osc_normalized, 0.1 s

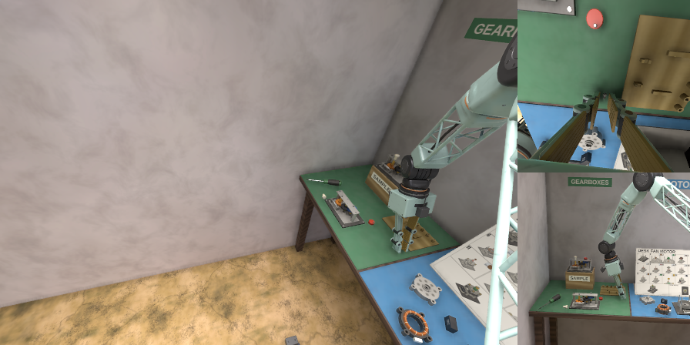R 740 0 847, -24 -22 -94, 67 -74 0, 21. Camera 52 255 1598, 66 41 -63, 53 -85 0

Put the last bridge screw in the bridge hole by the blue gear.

[0.008, 0.011, 0.031, 0.033, -0.048, -0.001, 0.76]
